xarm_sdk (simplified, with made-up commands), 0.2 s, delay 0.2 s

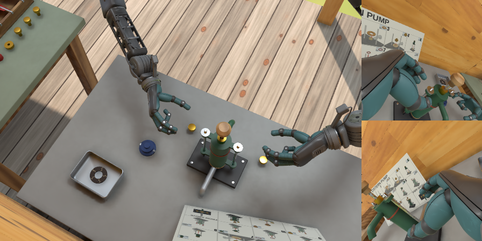R 516 -63 154, 13 97 -22, 99 -13 2, 76, tips 15 1 124, 24 92 126, 6 93 126, -10 40 66. L 551 221 261, -14 -90 -41, -99 13 7, 38, tips 15 -20 124, 24 -73 126, 6 -73 125, -10 -40 66. Base. Camera 984 139 1174, -41 -17 -90, -34 94 -3
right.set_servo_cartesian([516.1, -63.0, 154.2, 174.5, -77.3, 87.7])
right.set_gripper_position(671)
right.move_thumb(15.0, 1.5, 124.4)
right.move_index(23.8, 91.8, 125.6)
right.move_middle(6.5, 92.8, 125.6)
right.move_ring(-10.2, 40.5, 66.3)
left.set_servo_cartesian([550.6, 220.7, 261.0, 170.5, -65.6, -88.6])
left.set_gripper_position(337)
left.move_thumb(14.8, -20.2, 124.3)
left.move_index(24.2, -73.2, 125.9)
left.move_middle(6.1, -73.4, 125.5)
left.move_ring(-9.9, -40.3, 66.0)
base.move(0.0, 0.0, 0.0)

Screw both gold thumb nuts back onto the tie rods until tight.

right.set_servo_cartesian([501.0, -59.3, 131.4, 178.4, -60.7, 83.2])
right.set_gripper_position(378)
right.move_thumb(15.0, 17.8, 124.5)
right.move_index(23.7, 75.8, 125.7)
right.move_middle(6.4, 75.6, 125.7)
right.move_ring(-10.1, 39.7, 67.0)
left.set_servo_cartesian([534.7, 229.5, 200.9, 176.1, -50.3, -93.4])
left.set_gripper_position(339)
left.move_thumb(14.9, -19.9, 124.6)
left.move_index(24.2, -73.1, 125.9)
left.move_ring(-9.9, -40.2, 66.7)
base.move(0.0, 0.1, 0.0)
